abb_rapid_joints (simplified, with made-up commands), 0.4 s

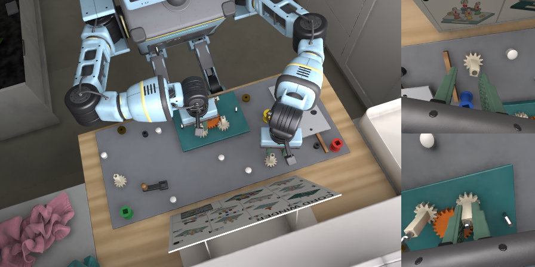R joints 134 22 -91 104 97 -90 83, 482 -44 58, 1 1 -100, -2 -100 -1, 14. L joints 136 19 -95 62 -81 93 -158, 657 145 86, 0 0 -100, -36 -93 0, 35. Torso joints 246. Base. Camera 1017 -133 1062, -45 7 -89, 30 95 -8
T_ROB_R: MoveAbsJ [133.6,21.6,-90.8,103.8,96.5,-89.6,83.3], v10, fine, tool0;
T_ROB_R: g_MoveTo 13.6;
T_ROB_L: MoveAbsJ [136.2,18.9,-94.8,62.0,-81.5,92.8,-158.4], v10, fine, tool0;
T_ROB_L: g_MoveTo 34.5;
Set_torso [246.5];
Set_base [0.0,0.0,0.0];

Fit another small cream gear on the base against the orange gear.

T_ROB_R: MoveAbsJ [133.6,21.7,-90.8,104.0,96.5,-89.5,83.4], v10, fine, tool0;
T_ROB_R: g_MoveTo 0.3;
T_ROB_L: MoveAbsJ [132.8,18.4,-95.6,63.4,-83.4,89.3,-156.6], v150, fine, tool0;
